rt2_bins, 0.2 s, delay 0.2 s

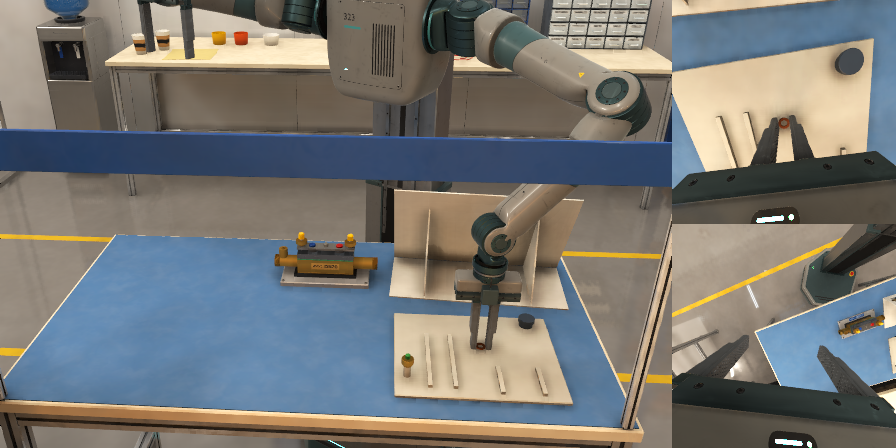R 384 -435 519, 0 0 -100, 0 100 0, 128. L 438 475 20, 0 0 -100, -49 87 0, 20. Base. Camera 1572 862 889, -74 -50 -45, -55 83 0

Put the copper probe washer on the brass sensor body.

0 128 128 128 128 128 128 0 134 105 143 128 128 128 223 128 128 128
